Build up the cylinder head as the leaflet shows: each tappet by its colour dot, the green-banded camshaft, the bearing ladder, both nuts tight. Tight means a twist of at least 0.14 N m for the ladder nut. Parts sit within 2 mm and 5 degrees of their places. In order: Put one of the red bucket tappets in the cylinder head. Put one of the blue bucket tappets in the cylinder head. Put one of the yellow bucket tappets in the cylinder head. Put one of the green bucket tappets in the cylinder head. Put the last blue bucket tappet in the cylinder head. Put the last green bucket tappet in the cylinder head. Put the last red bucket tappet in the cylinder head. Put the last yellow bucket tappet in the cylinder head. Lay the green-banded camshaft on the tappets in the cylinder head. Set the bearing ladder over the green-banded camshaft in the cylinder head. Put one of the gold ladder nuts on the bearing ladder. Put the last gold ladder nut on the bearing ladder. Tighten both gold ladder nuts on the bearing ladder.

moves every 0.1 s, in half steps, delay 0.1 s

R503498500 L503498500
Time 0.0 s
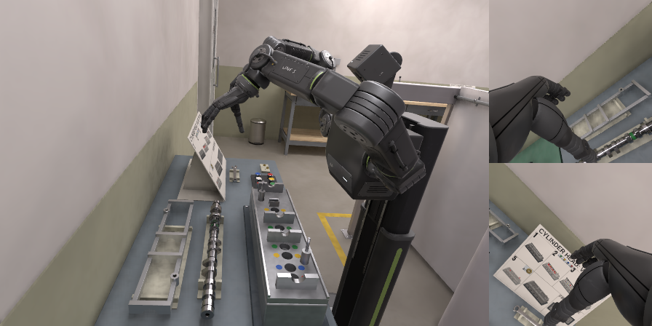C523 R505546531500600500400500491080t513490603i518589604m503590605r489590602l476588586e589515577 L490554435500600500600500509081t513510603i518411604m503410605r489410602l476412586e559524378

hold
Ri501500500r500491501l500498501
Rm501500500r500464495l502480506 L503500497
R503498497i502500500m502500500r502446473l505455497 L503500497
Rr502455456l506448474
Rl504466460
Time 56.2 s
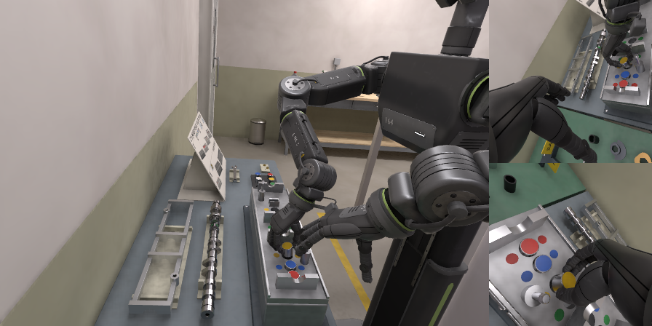C523 R536616394524597506406525477022t512521605i520556605m506557606r492535550l482534545e540533464 L540574337500600500578500437081t513510603i518411604m503410605r489410602l476412586e627514301

R497508500498502504500
R501506501497500514500
R507504505493500525500
R514504506491500535500
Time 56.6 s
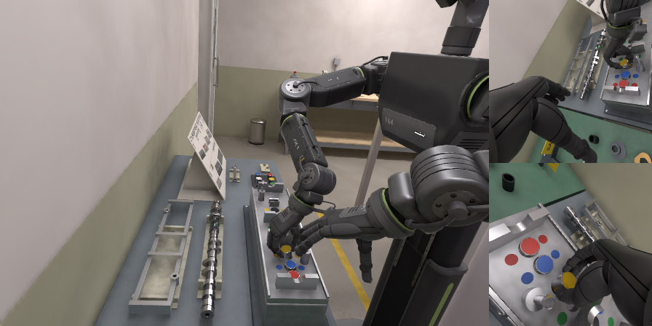C523 R535618393521598505405522477022t512521604i520555605m506557605r492535550l482534545e541535464 L540574337500600500578500437081t513510603i518411604m503410605r489410602l476412586e627514301

R514506506490500536500
R511506503493500528500
R507506502
hold
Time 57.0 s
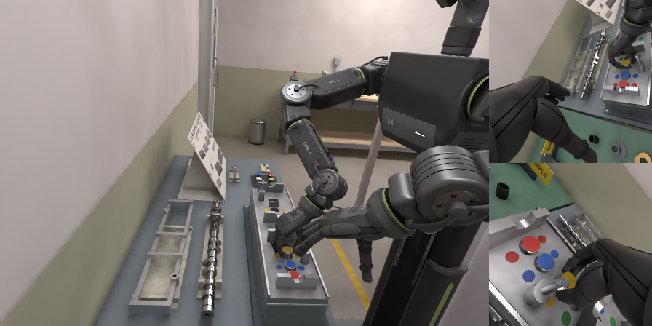C523 R537619394502600500403502477022t513521604i520555605m506557605r492535550l482534545e542537463 L540574337500600500578500437081t513510603i518411604m503410605r489410602l476412586e627514301

hold
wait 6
Rt501504500i500499500m500498500
Rt500501500i500499500m500499500
Rt500499500i500501500m500501500
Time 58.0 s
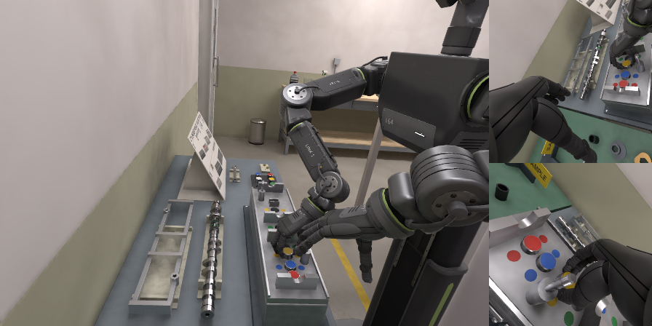C523 R537620394500600500403500477022t513521604i520555605m506557606r492535550l482534545e542538463 L540574337500600500578500437081t513510603i518411604m503410605r489410602l476412586e627514301

Rt500498500i500502500m500502500
Rt500498500i500503500m500503500
Rt500497500i500503500m500503500
Ri500504500m500504500r500500501l500500501
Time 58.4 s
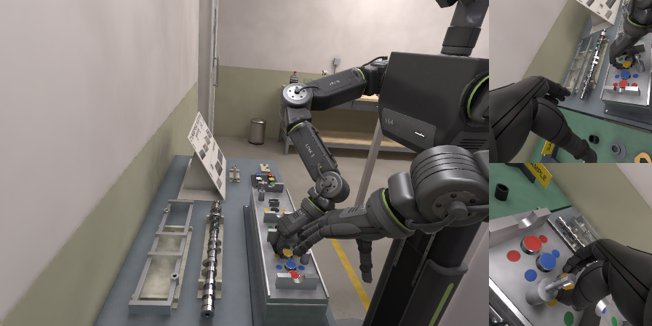C523 R537620394500600500403500477026t513519605i520557605m506559606r492535550l482534545e542538463 L540574337500600500578500437081t513510603i518411604m503410605r489410602l476412586e627514301

R503498503r500499502l500499502
Rm500501500r500499504l500499503
Ri500501500m500500499r500499504l501499502
R501480501r500500503l501499502
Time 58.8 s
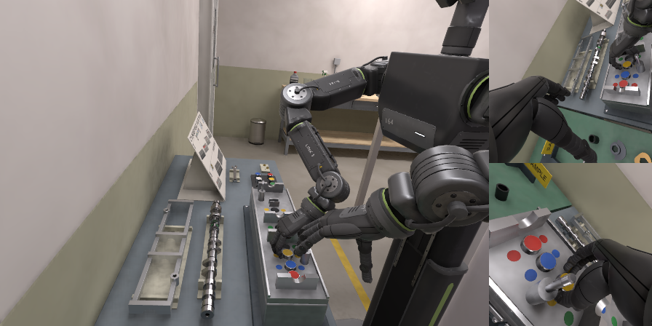C523 R537620394500600500403500477032t512517605i520561605m506563606r492534552l482534547e542538463 L540574337500600500578500437081t513510603i518411604m503410605r489410602l476412586e627514301

R501450501l500500501
R500416503r500500501l500500501e483446511
R498392504l500500501e478422515
R497394530e478406523
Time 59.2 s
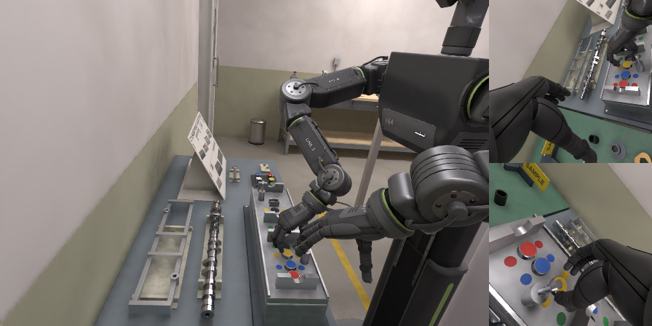C523 R537613394500600500403500477033t512516605i520562605m506562605r492534555l482533549e541534464 L540574337500600500578500437081t513510603i518411604m503410605r489410602l476412586e627514301

R495418572500504500500e478412553
R496448614500508500500e480432588
R496474647500510500500e487436604 Le497498500
R495490664501512499500e495444616
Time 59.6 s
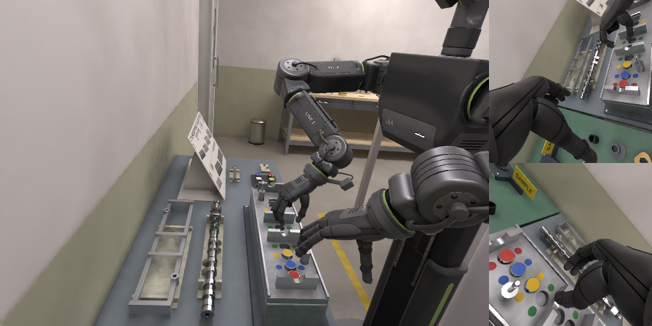C523 R536598402499600499402499478033t512516605i520562605m506562605r492534555l482533550e537520472 L540574336500600500578500437081t513510603i518411604m503410605r489410602l476412586e627514301

R497498668501512499500e504454623
R498500667501512499500e516476645
R497500665501512499500
R497500668501512499500
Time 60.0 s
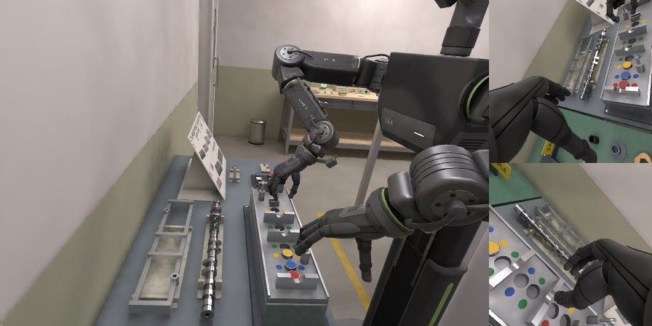C523 R535597430499600499401499485033t512516605i520562605m506562605r492534555l482533550e537512494 L540574337500600500578500437081t513510603i518411604m503410605r489410602l476412586e627514301

R497500668501510499500e575502680
R498502667501510499500e609530693
R498504664500512500500e644548691
R497518663500512500500e665556666
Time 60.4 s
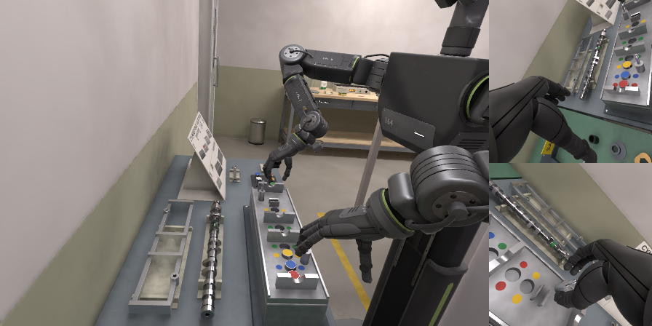C523 R534597458500600499400500491033t512516605i520562605m506562605r492534555l482533550e549513524 L540574337500600500578500437081t513510603i518411604m503410605r489410602l476412586e627514301

R494540657501510501500e665554631
R492568645501508501500e640546589
R490596628
R488616608
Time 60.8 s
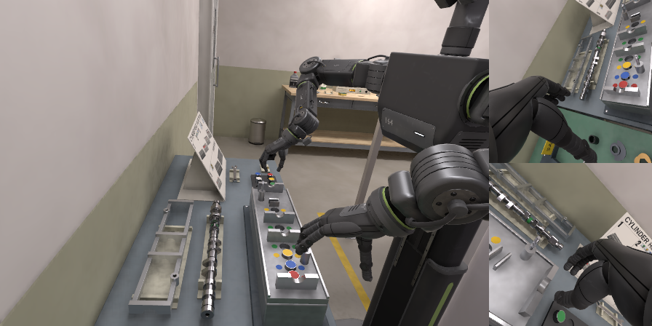C523 R534603484500600499400500496033t512516605i520562605m506562605r492534555l482533550e576522549 L540574337500600500578500437081t513510603i518411604m503410605r489410602l476412586e627514301

R489630592
R489622575
R495602556
R498568537
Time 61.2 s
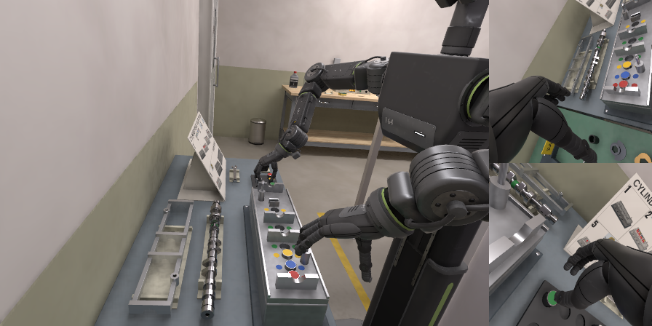C523 R532624501500600499400500497033t512516605i520562605m506562605r492534555l482533550e581527550 L540574337500600500578500437081t513510603i518411604m503410605r489410602l476412586e626514301

R501536518
hold
hold
R501498499
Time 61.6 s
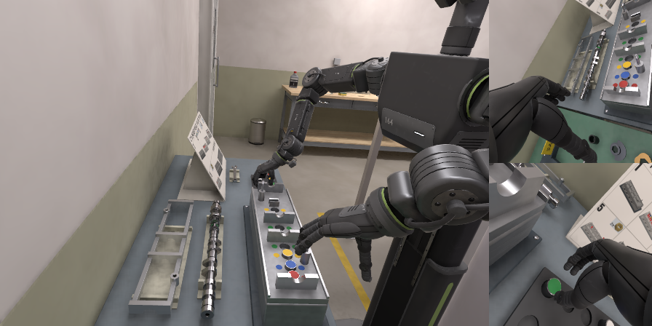C523 R531633506500600499400500497033t512516605i520562605m506562605r492534555l482533550e579531549 L540574337500600500578500437081t513510603i518411604m503410605r489410602l476412586e626514301

hold
R501502499
R501522499501500499500
R501542499
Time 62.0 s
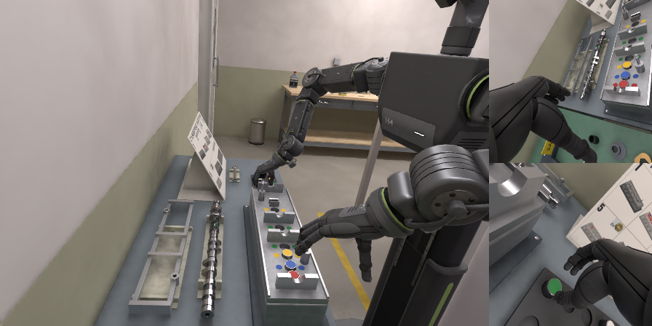C523 R531633506500600499400500497033t512516605i520562605m506562605r492534555l482533550e579531549 L540574337500600500578500437081t513510603i518411604m503410605r489410602l476412586e626514301

R501552499e473530476
R503548500e476532476
R503532500
hold
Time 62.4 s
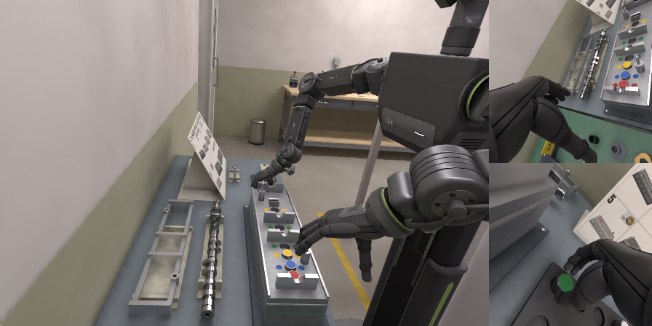C523 R531641506501600500400501497033t512516605i520562605m506562605r492534555l482533550e575535545 L540574337500600500578500437081t513510603i518411604m503410605r489410602l476412586e626514301

hold
hold
hold
hold
hold
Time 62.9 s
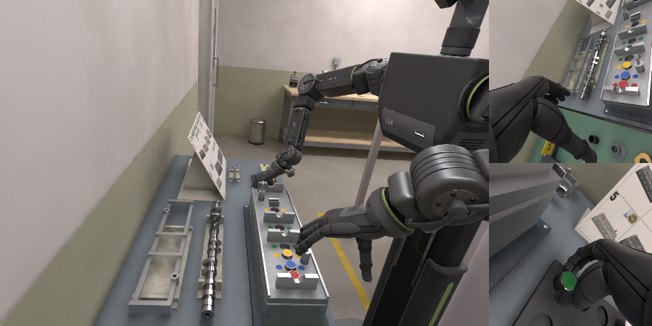C523 R531642506501600500400501497033t512516605i520562605m506562605r492534555l482533550e575537545 L540574337500600500578500437081t513510603i518411604m503410605r489410602l476412586e627514301

hold
R500500500
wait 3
Rt500506500i500495500m500495500
hold
Rt500506500i500495500
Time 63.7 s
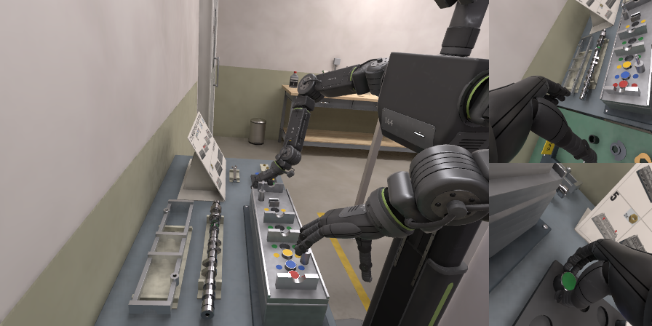C523 R531642506501600500400501497028t512519605i520559605m506560605r492534555l482533550e575537544 L540574337500600500578500437081t513510603i518411604m503410605r489410602l476412586e627514301

Rt500505500i500494500m500495500
Rt500500499i500494500m499500500
Rt500502500i500499500m500499500
Rt501507498i499498499m500498499r500500499l500500499
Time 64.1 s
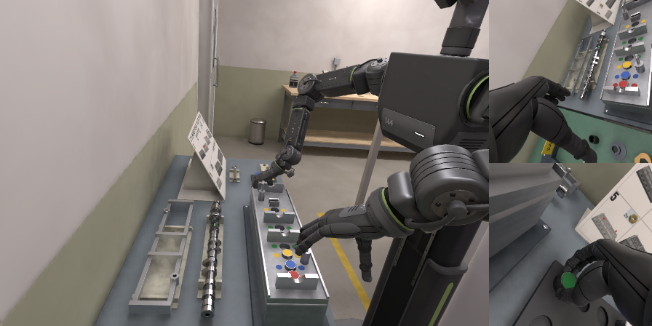C523 R531642506501600500400501497023t512520605i520554606m505558605r492534555l482533550e575537544 L540574337500600500578500437081t513510603i518411604m503410605r489410602l476412586e627514301

Rt501509498i499499499r500500498l501500498
R503488500t501507498m500497499
R503470500t500506499i500497499r500500498l501500498
R501440499t500505499r500500498
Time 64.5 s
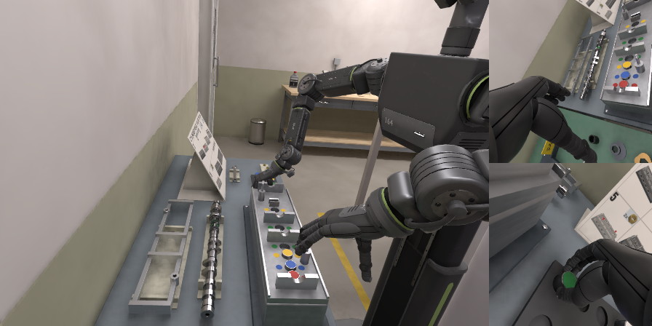C523 R531641506501600500400501497022t513522604i520556606m506558605r492534554l482533548e575537545 L540574337500600500578500437081t513510603i518411604m503410605r489410602l476412586e627514301

R502410496
R503382486
R507364472500498503500t501507499r500501499l500501499
R509356457m500496499
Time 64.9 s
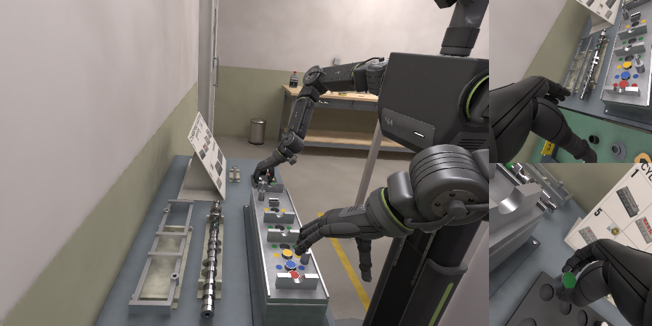C523 R531626504500600500400500498022t513522604i520555605m506558605r492533552l483533547e580529550 L540574337500600500578500437081t513510603i518411604m503410605r489410602l476412586e627514301

R511358441r500501498l500501499
R511376420500498497500l500500499
R509404391499498493500i499496499l500500499
R509436367499498490500
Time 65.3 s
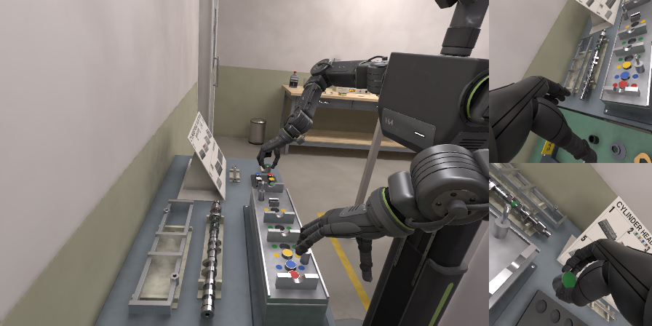C523 R532603494500600500400500497022t513522605i520555605m506558605r492534550l482534546e587522554 L540574337500600500578500437081t513510603i518411604m503410605r489410602l476412586e626514301

R507466350501500489500e365516423
R507486345502500487500e350518395
R506496343501500489500e354516373
R509498343499500487500e364498354
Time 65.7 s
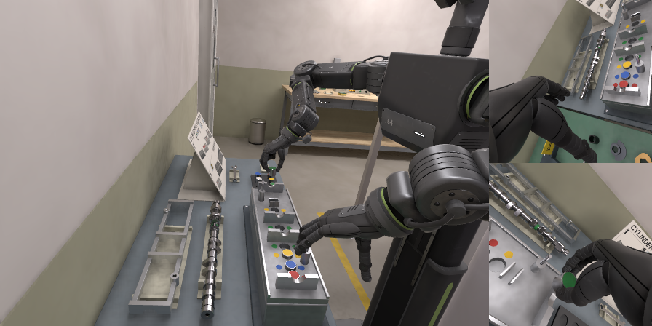C523 R533597469507600501400507497022t513522605i520555605m506558605r492534550l482534545e567525543 L540574337500600500578500437081t513510603i518411604m503410605r489410602l476412586e626514301

R510498342499500487500e373472331
R509496343501498489500e390448314
R507496345501498489500e413430303
R507496345501500489500e439440309
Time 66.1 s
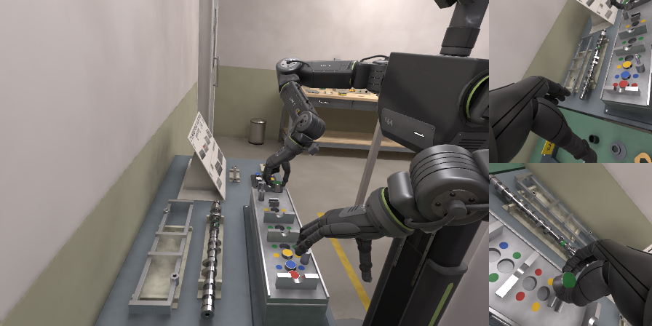C523 R534598442514599501401514497022t513522605i520555605m506558605r492534550l482534545e545522516 L540574337500600500578500437081t513510603i518411604m503410605r489410602l476412586e627514301

R508496346501500489500e466448314 Le496496501
R508504352501500489500e486474334
R508516360499500490500e499506357
R508536387498500491500e508546396
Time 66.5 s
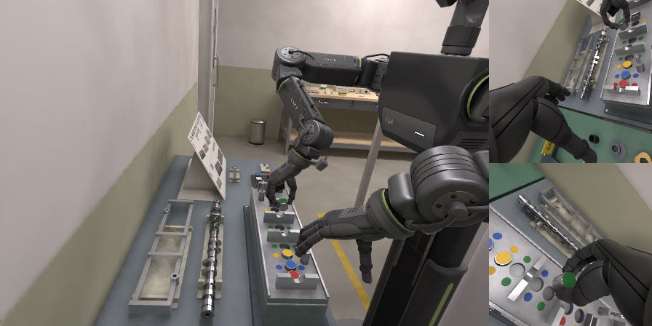C523 R534598415521598502402521497022t513522605i520555605m506558605r492534550l482534545e536513484 L540574337500600500578500437081t513510603i518411604m503410605r489410602l476412586e627514301

R511560425
R507574464
R506578489
R506560500
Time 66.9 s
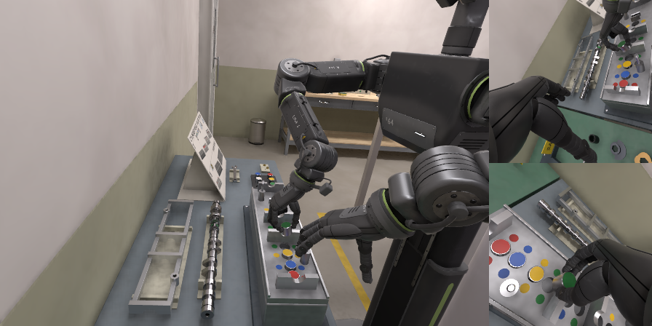C523 R535608402524597501403524497022t513522605i520555605m506558605r492534550l482534545e537521469 L540574337500600500578500437081t513510603i518411604m503410605r489410602l476412586e627514301

R506536503
hold
hold
hold
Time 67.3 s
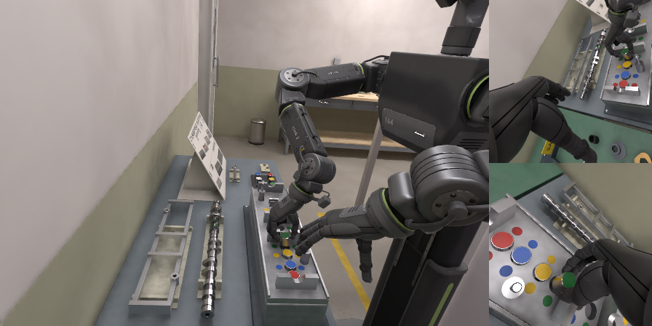C523 R536614402524597501403524497022t513522605i520555605m506558605r492534550l482534545e539527467 L540574337500600500578500437081t513510603i518411604m503410605r489410602l476412586e627514301

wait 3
R501498504
R503498506
hold
hold
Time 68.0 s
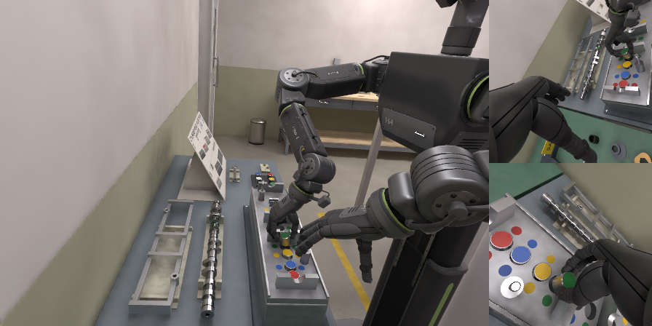C523 R536614402524597501403524497022t513522605i520555605m506558605r492534550l482534545e538527468 L540574337500600500578500437081t513510603i518411604m503410605r489410602l476412586e627514301

hold
R501506501t499507498i500497499
R501514501
R501518501
R501516501
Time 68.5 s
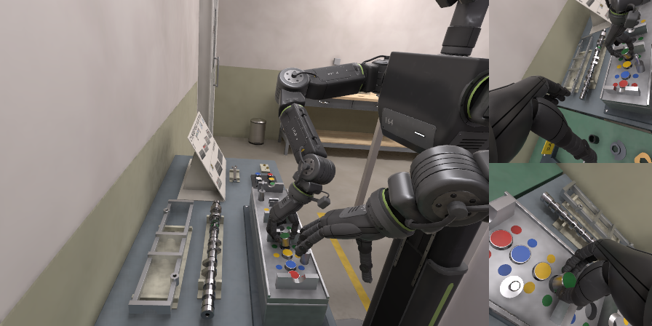C523 R536615402524597501403524497022t512522605i520555605m506558605r492534550l482534545e539528468 L540574337500600500578500437081t513510603i518411604m503410605r489410602l476412586e627514301

R499512501500500500500
R497508503
R501506501499500511500t501507499i499498500
R508504503499500525500e505504479
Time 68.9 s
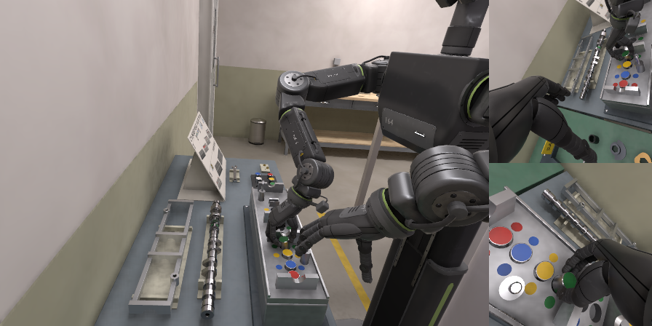C523 R535618402524597501403524497021t512522604i520555605m506558605r492534550l482534545e539530467 L540574337500600500578500437081t513510603i518411604m503410605r489410602l476412586e627514301

R514504503498500537500e509508468
R514506503498500540500e510510466
R511506503499500528500
R507506502498500515500
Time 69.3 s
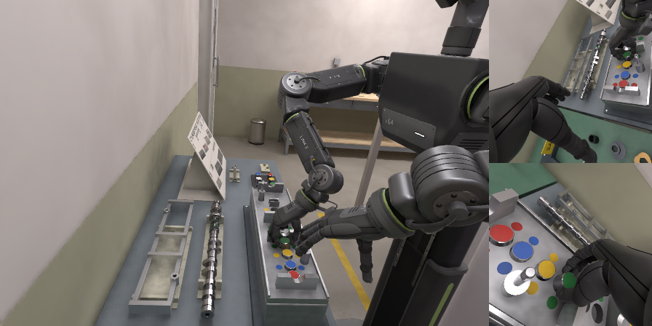C523 R536619402507600501400507497022t512522605i520555605m506557605r492534550l482534545e540531463 L540574337500600500578500437081t513510603i518411604m503410605r489410602l476412586e627514301

hold
hold
hold
hold
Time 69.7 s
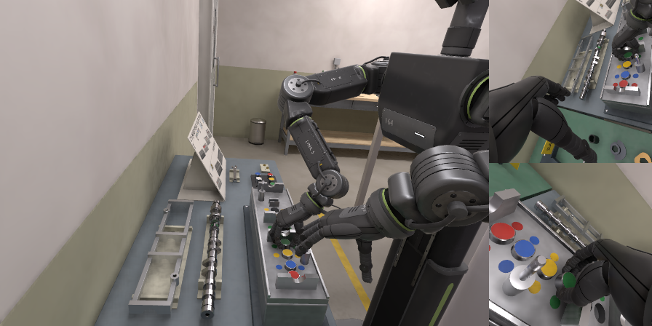C523 R537620402500600500400500497022t512522605i520555606m506557605r492534550l482534545e541532462 L540574337500600500578500437081t513510603i518411604m503410605r489410602l476412586e627514301

Rt501506499m499497499
Rt500502500i500499500m500499500
Rt500499500i500501500m500501500
Rt500499500i500502500
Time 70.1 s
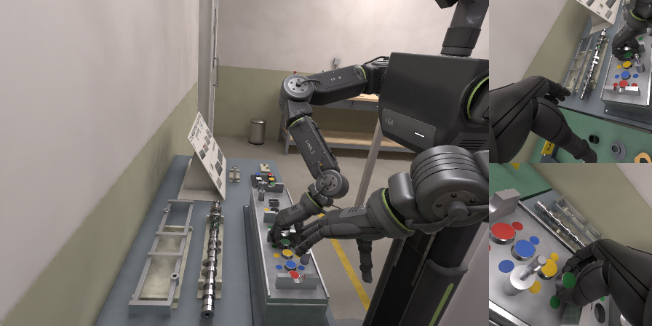C523 R537620402500600500400500497022t513521605i520555606m505558605r492534550l482534545e541532462 L540574337500600500578500437081t513510603i518411604m503410605r489410602l476412586e627514301

Rt500498500i500502500m500502500
Rt500498500i500503500m500503500
Rt500496500i500506500m500505500r500500501l500500501
Ri500505500m500502500r500499502
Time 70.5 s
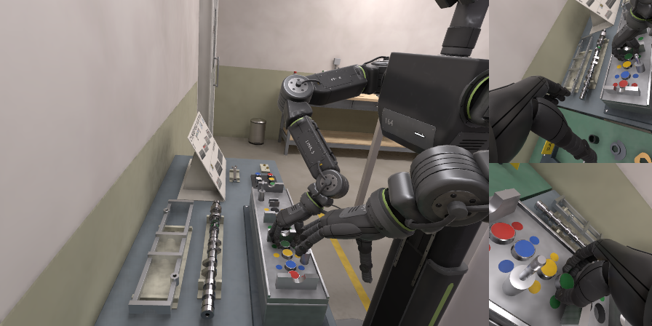C523 R537620402500600500400500497026t512519605i520557606m506560606r492534550l482534545e541532462 L540574337500600500578500437081t513510603i518411604m503410605r489410602l476412586e627514301

Rr500499504l500500502
Rl500500502
R501494501r500501503l500500502
R501468501t500500499r500500502l500499503
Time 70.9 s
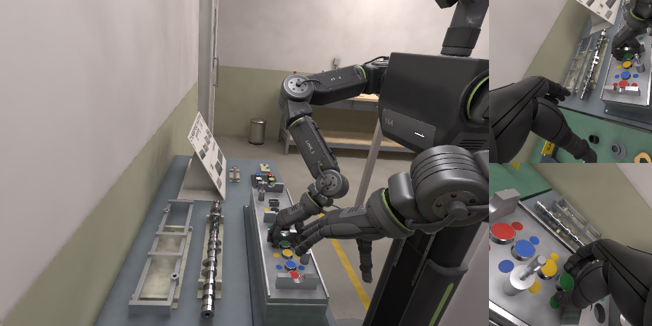C523 R537620402500600500400500497033t512516605i520562606m506562606r492533553l482534547e541532462 L540574337500600500578500437081t513510603i518411604m503410605r489410602l476412586e627514301

R500436506r500500502l500500501
R498408515l501499502e483434523
R496396534e483410529
R495414572e482402552 Le497498500
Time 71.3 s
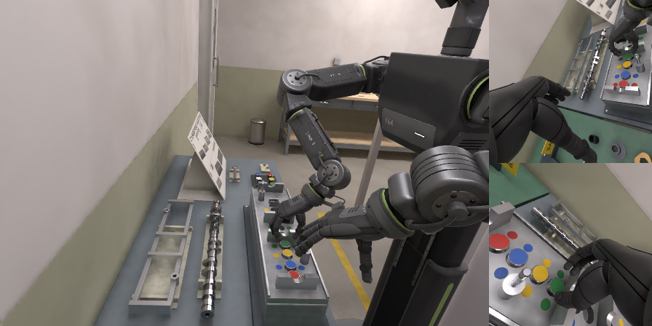C523 R536611403500600500400500497033t512516604i520562606m506562606r492534556l482533549e539527464 L540574337500600500578500437081t513510603i518411604m503410605r489410602l476412586e627514301

R496442614e485416584
R496470647e489440616
R495484661e498460632
R495492667e509468643
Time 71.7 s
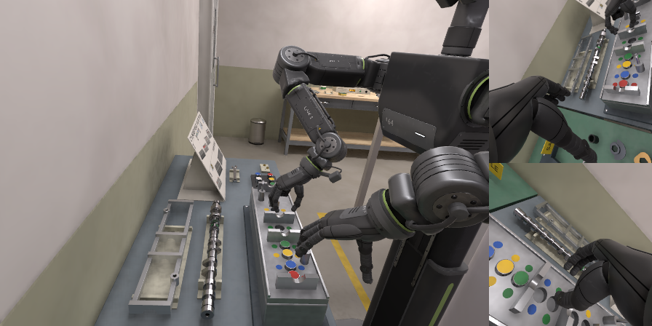C523 R535600418500600499400500497033t512516604i520562606m506562606r492534556l483533550e536512477 L540574337500600500578500437081t513510603i518411604m503410605r489410602l476412586e627515301

R497494665e522478658
R498496664
R498496664e566504689
R500496663e601524706
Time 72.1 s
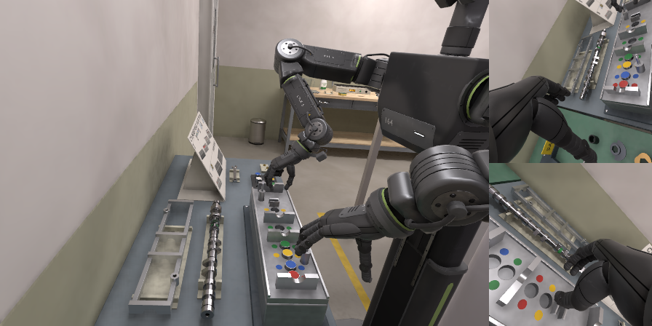C523 R534598446500600499400500497033t512516604i520562606m506562606r492534556l483533550e540508503 L540574337500600500578500437081t513510603i518411604m503410605r489410602l476412586e627514301

R500498663e642548712
R497506663e672556695
R495516664501506501500e692558660
R494530660501516501500e676552613
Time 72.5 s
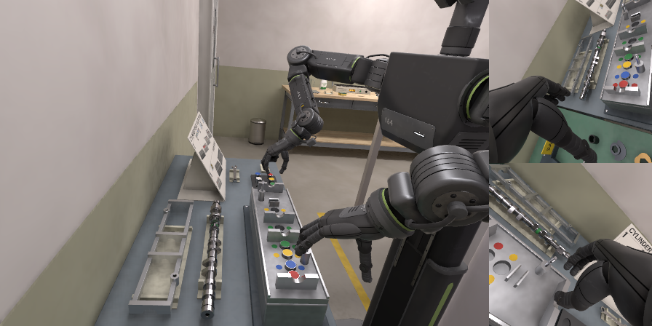C523 R534598473501600499400501496033t512516604i520562606m506562606r492534556l483533550e561513538 L540574337500600500578500437081t513510603i518411604m503410605r489410602l476412586e627515301

R493542658501530501500e644536572
R492556654503538500500e603520542
R490566650501540501500
R489572645501540501500
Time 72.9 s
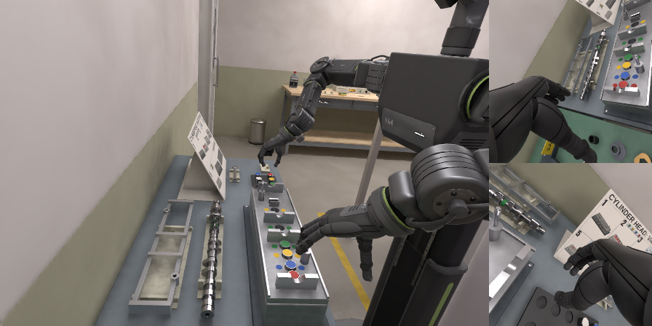C523 R533605500500600499400500510033t512516604i520562606m506562606r492534556l483533550e588521554 L540574337500600500578500437081t513510603i518411604m503410605r489410602l476412586e627515301

R491572644501542501500
R491572644500542500500
R492572643500542500500
R491572641500540500500
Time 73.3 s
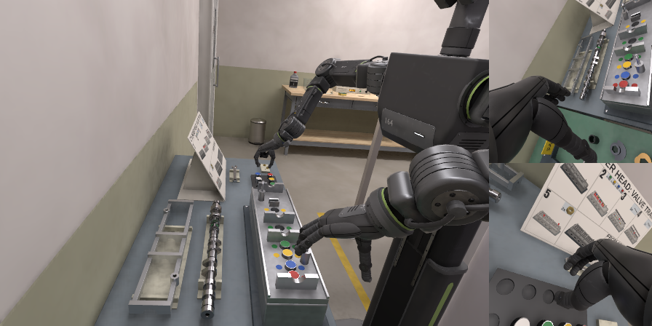C523 R531617525500600500406500533033t512516604i520562606m506562606r492534556l483533550e593522556 L540574337500600500578500437081t513510603i518411604m503410605r489410602l476412586e626515301

R491568635503538500500
R492558613503532500500
R495542586501526501500
R498524548501516501500
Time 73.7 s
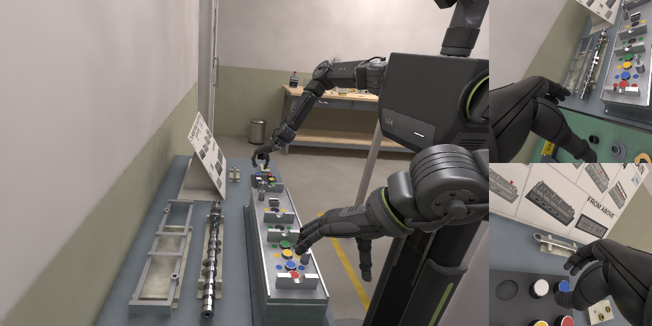C523 R530629548501600500415501553033t512516604i520562606m506562606r492534556l483533550e590524554 L540574337500600500578500437081t513510603i518411604m503410605r489410602l476412586e626515301

hold
R500502503
hold
hold
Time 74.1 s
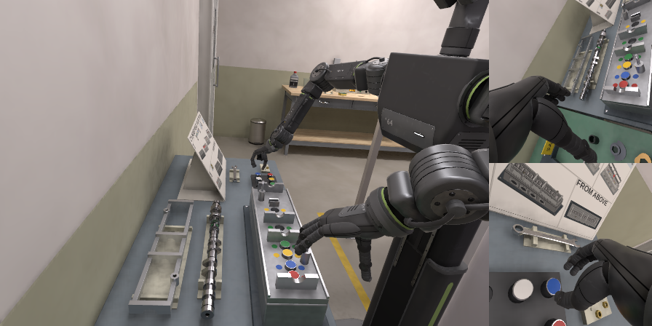C523 R529632554500600500419500559033t512516604i520562606m506562606r492534556l483533550e588526553 L540574337500600500578500437081t513510603i518411604m503410605r489410602l476412586e627515301

hold
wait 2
R503500497
hold
hold
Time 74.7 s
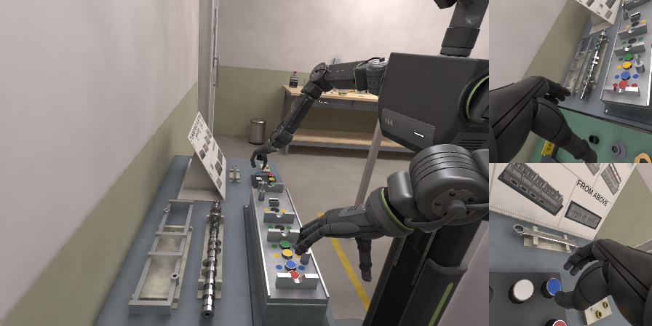C523 R529633554500600500419500559033t512516604i520562606m506562606r492534556l483533550e587526553 L540574337500600500578500437081t513510603i518411604m503410605r489410602l476412586e627515301

R501498499
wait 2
R501522499
R501544499e478532485
R501556499e471540480
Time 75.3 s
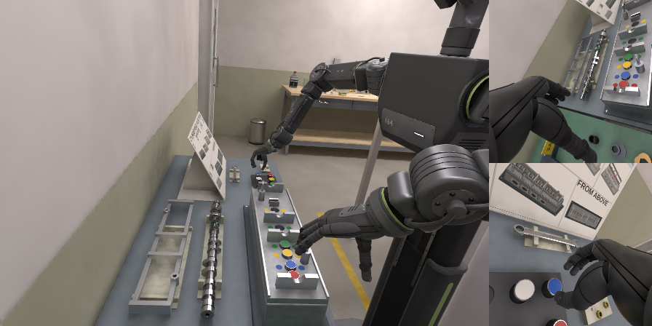C523 R529633554500600500419500559033t512516604i520562606m506562606r492534556l483533550e587526553 L540574337500600500578500437081t513510603i518411604m503410605r489410602l476412586e627515301

R503550500497502500500
R503530500
R503514500
hold
